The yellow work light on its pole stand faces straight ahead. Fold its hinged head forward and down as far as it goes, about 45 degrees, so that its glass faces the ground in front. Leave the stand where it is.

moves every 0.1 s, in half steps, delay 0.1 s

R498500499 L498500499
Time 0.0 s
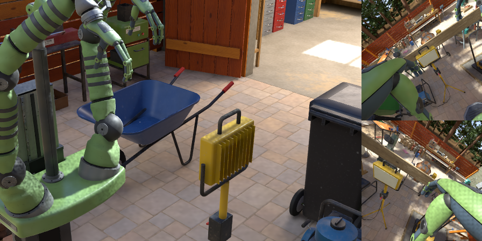C526 R452634605500600500575500434118t515472641i523610644m506610644e364645618 L469634693500600500425500566118t515527641i523390644m506390644e411651756

Lt508495502i500496499m500499500
Lt539471504i501482494m500490500
Lt568432490i502470487m499466495
Lt562399464i503458473m499457490
Lt515389445m498458481
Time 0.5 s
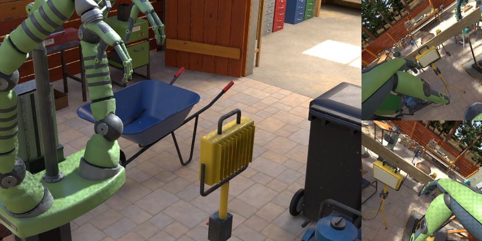C526 R451634605500600500575500434118t515472641i523610644m506610644e364645618 L469634693500600500425500566090t588460630i525356629m505356639e411651756

Lt478419455m499473482
Lt476463480i501493493m499488490
Lt486490496i500501501m500498498
Lt498500501i498525515m500515510
Lt501503502i496556518m500547518
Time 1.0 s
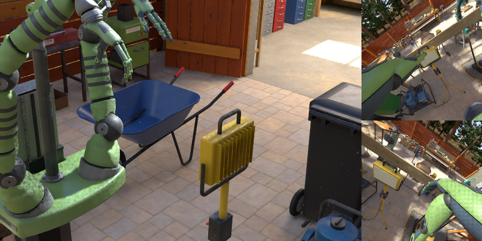C526 R451634605500600500575500434118t515472641i523610644m506610644e364645618 L469634693500600500425500566026t569382587i526348621m504335627e411651756

Lt504505503i497565505m500571509
Lt504505503i498548492m500559497
Li499523491m500535489
Lt501501501i500509495
hold
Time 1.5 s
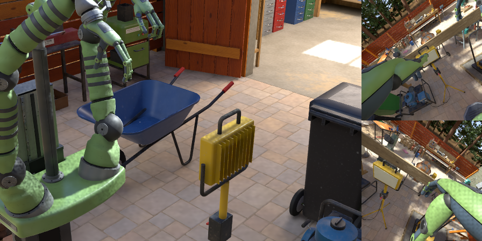C526 R451634605500600500575500434118t515472641i523610644m506610644e364645618 L469634693500600500425500566000t573388591i522419622m504415630e411651756

Rt500501500
R502506501t500506502i500494500m500494500 L501500496
R504518501501496498500t500511502i500488500m500488500 L508504490499500497500
R513542500503494492500t500511504i500488500m500488500 L519510475496500494500
R520568498504490489500t500512501i500488500m500488500 L529516457494500494500
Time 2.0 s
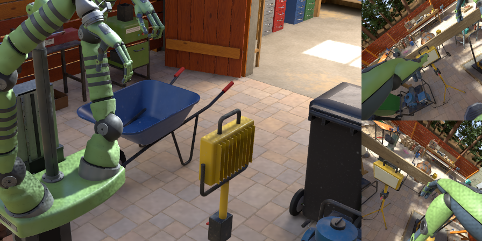C526 R453637605501600500576499435102t515482644i523599644m506599644e360645617 L471635691501600499425501566000t573388591i523420621m504416630e411650756

R527592496508490482500t500509499i500488500m500488500 L538522443492500491500
R533610496514490477500t500505498i500489500m500488500 L548528434491500489500
R535618495520494473500t500505500i500495500m500495500 L554532430489500488500
R538622494524496472500t500504503i500499500m500501500 L554532428487500487500
R538622494529500472500t500507502i500494500m500498500 L554532428487500487500
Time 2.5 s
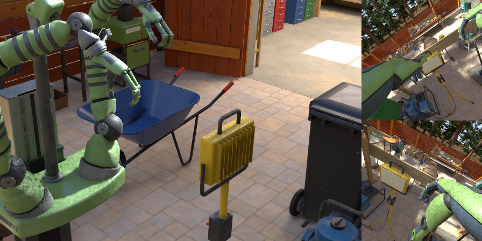C526 R462664605519597513579493439078t515493646i523586644m506587644e342646610 L483642675510599491426513566000t573388591i523420621m504416630e413650755

R541622493533504471500t500498497i500498500 L554532430487500487500
R541618493535508472500t500500497 L556530430489500488500
R541616493534510474500t500500499i500498500m500498500 L556530430490500486500
R542616493536514474500t500516504i499488499m500494499 L556530430487500487500
R542614495536516476500t500500499i500501500m500501500 L555532432487500487500
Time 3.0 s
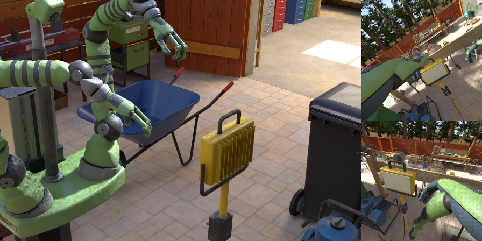C526 R472687604538586534574494433068t515497646i523579644m506582644e335648607 L495648660518597484427524564000t573388591i523420621m504416630e418648752

R544614496536516476500t500497498 L555532432487500487500
R546612497535518478500t500492498i500504500m500501500 L556530430490500486500
R543604498532518481500t500501500i500503500m500501500 L551528437489500488500
R539588497525516483500i500502500 L543524447491500490500
R534576499520514486500 L536520457492500491500
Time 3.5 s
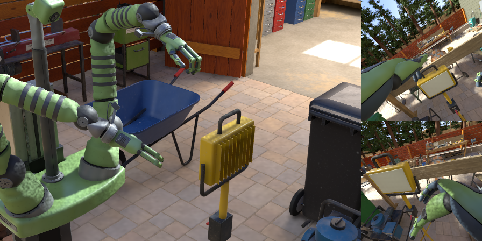C526 R484712604557567547563501423073t515496644i523584644m506584644e343647606 L508655644527593476430536562000t573388591i523420621m504416630e424646747

R534572501519514488500 L533516459492500491500
R537574504519514488500 L538518458492500491500e520494477
R542576502520516486500e594492545 L541520455492500491500
R551584499518516483500e615500546 L545524450491500490500
R559594495518520479500e639512544 L552526442489500488500
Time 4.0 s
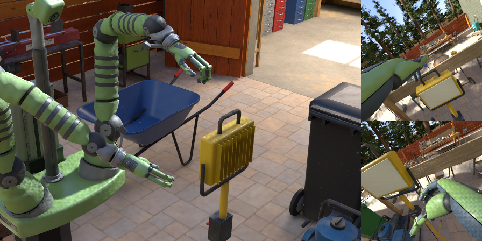C526 R494729604569553550555507417072t515497645i523584644m506585644e362645613 L518660633533590471433544559000t573388591i523420621m504416630e430645742

R570600499517520476500e663526550 L557528437489500488500
R580598500516518472500e674544547 L559528438489500488500
R586584502513516468500 L556524443489500490500
R588566503509512467500 L547522449491500490500e564506480
R577540503507510468500 L540516459492500491500
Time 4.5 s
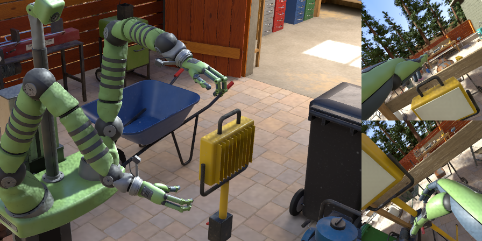C526 R512746604583533545546505411072t515497645i523584644m506585644e398655622 L530665620540585466436552556000t573388591i523420621m504416630e443645736

R562520504505506472500 L530510468492500491500
R542506502504504476500 L522506478
R527498503501502484500 L512504483
R515498501501502490500 L506502489499500497500
hold
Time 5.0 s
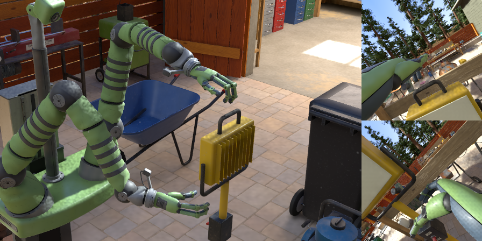C526 R522748604588518543544500410072t515497645i523584644m506585644e412664624 L536667614543582463438557554000t573388591i523420621m504416630e447645731

hold
hold
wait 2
R496496499 L495498502
R496494501 L493496502
hold
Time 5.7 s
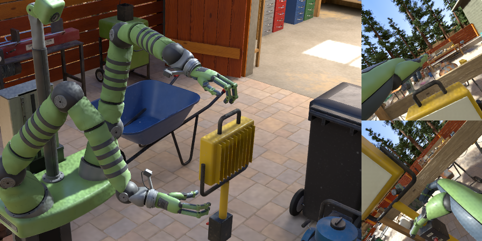C526 R523748604589517543544500410072t515497645i523584644m506585644e412664624 L536667614543582463438557554000t573388591i523420621m504416630e446645731

R496496501
hold
hold
R506502500t500504500i500495500m500495500 L499498497
R520504503t500510501i500489500m500489500 L504500493
R540508505t500512502i500488500m500488500 L516504484
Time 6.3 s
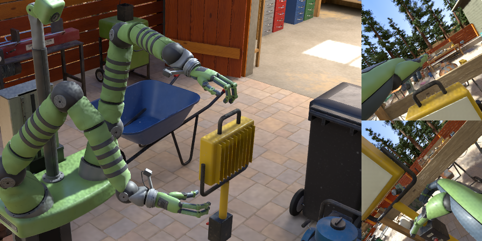C526 R524748604589517543544500410062t515502645i523579644m506579644e413665624 L536667614543582463438557554000t573388591i523420621m504416630e446644730

R554510508t500512501i500488500m500488500e537528517 L525512477
R563512513t500505501i500497500m500499500 L527524471
R562512517t500516502i499491498m500496499 L526534473
R555510519t500503500i500498500m500497500 L520544479498502499500
R543508517t500508500i500494499m500496499 L511550487
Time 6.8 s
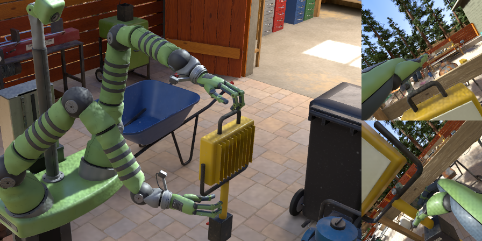C526 R537751607589517543544500410032t515519648i522565643m506568643e421671627 L542673608543582463438557554000t573388591i523420621m504416630e445644720

R529504514t500495499i501502501m500499501 L499554496
R518500510 L490552503
L483546511
L480536514
L480522514
